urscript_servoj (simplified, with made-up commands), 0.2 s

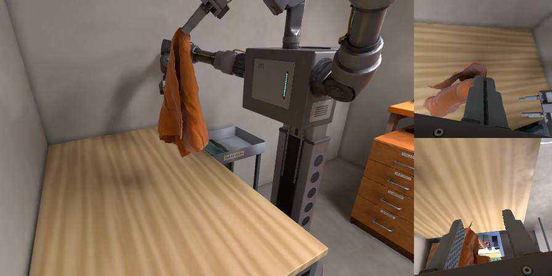R joints 108 61 -96 126 -57 21 73, 445 -225 1049, 7 57 -82, -100 0 -9, 49. L joints 143 26 -93 105 -65 16 -13, 520 65 1346, 58 -41 -71, -36 -90 23, 2. Torso joints 717. Base. Camera 805 686 1320, -45 -80 -39, -87 49 0
right: servoj([1.8802, 1.0609, -1.6783, 2.1962, -0.9917, 0.3630, 1.2756])
right: rq_move(141)
left: servoj([2.4958, 0.4590, -1.6301, 1.8393, -1.1303, 0.2816, -0.2236])
left: rq_move(251)
set_torso([0.717])
set_base([0.000, 0.000, 0.0000])

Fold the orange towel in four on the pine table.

left: servoj([2.4948, 0.4593, -1.6297, 1.8395, -1.1291, 0.2808, -0.2235])
left: rq_move(254)
set_base([0.000, 0.000, 0.0003])
